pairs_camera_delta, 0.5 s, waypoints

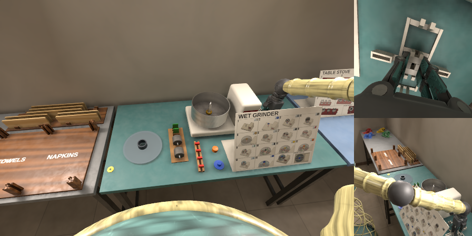R 574 -9 1025, 0 69 73, -11 -72 68, 27. Base. Camera 1614, 0 -69 -72

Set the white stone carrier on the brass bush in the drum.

position x=+0 y=-28 z=-29 rotation rx=+0.1 ry=+0.0 rz=+0.0 grip=-8 | base forward=+0 left=+0 turn_left=+0.0
